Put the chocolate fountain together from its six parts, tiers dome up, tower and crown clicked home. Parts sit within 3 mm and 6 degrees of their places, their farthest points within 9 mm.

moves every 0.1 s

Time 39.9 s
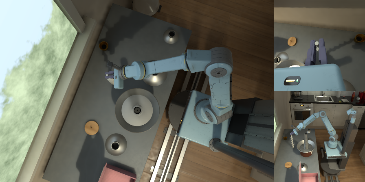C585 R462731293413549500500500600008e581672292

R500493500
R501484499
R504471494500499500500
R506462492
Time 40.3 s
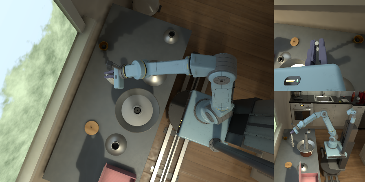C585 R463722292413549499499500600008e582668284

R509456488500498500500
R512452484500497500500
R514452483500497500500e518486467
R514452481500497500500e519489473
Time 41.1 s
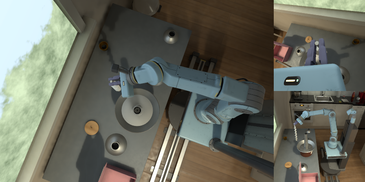C585 R474683277414550491490500599008e596656257

R514455480500496500500
R514454481501496500500
R514453481500495500500
R514453481500495500500
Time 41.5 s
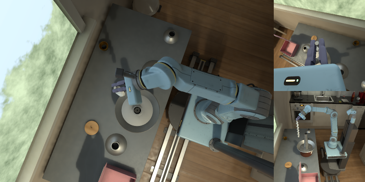C585 R480663268415550486483500599008e600655252

R514454482500495500500
R514454481500494500500
R517457479500493501500
R519463479500493501500
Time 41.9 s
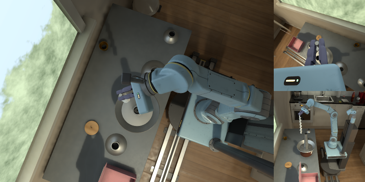C585 R488641259416550477474500597008e600655252

R520472479500494501500
R519481480500495500500
R519491480500496500500
R518499482500497500500
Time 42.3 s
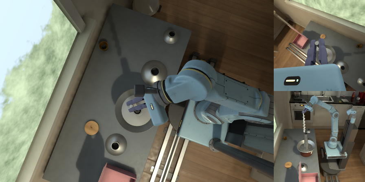C585 R497634250418550472467500594008e603654249

R513507488500498500500
R507511494
R502509498
hold
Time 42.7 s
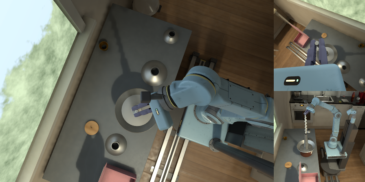C585 R499638247418550470466500594008e609654244

hold
hold
R501504501500500501500
R502508502
R501512501
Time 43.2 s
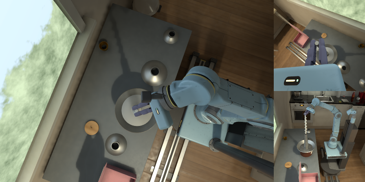C585 R500639247418549470466499594008e611653243

R499515501
R499516500
R499515500
R499514500
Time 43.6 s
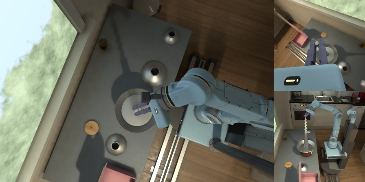C585 R499646248418549470466499594008e613653241

R500514501
R502517500
R502521499
R501529500
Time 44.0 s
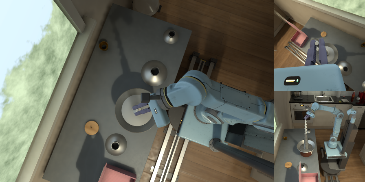C585 R500653248418549470466500594008e616653239

R501535500
R501541499e507500491
R501545500
R500547500
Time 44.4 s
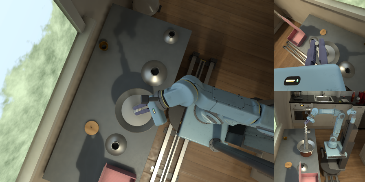C585 R500668247418549470466499594008e619654236

R500546500
R500545500
R501543501
R501536500
